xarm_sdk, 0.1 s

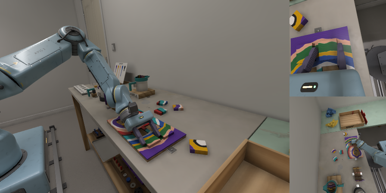R 455 -192 27, -1 -79 -62, -100 1 0, 55. Camera 252 -495 302, 56 77 -32, 79 -60 -6
arm.set_servo_cartesian([454.7, -192.3, 27.4, 179.8, -51.9, -90.2])
arm.set_gripper_position(653)

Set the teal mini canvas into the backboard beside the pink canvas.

arm.set_servo_cartesian([455.7, -191.9, 38.9, 179.8, -51.4, -89.7])
arm.set_gripper_position(757)
